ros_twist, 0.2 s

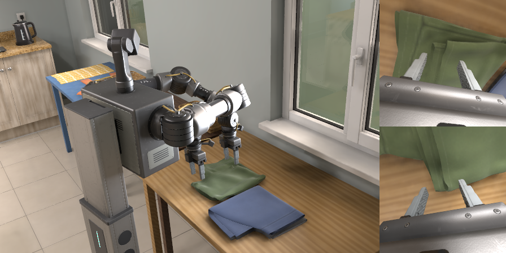R 350 -23 824, -2 -10 -99, -16 -98 11, 64. L 545 -56 827, -1 -8 -100, -17 -98 8, 64. Base. Camera -721 -1239 1836, 59 68 -43, 73 -68 -8

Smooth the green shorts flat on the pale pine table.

right_twist: {linear: {x: 0.001, y: 0.000, z: -0.006}, angular: {x: 0.00, y: 0.00, z: 0.00}}
right_gripper: {position: 0.064}
left_twist: {linear: {x: 0.000, y: 0.000, z: -0.006}, angular: {x: 0.00, y: 0.00, z: 0.00}}
left_gripper: {position: 0.064}
cmd_vel: {linear: {x: 0.000, y: 0.000}, angular: {z: 0.00}}
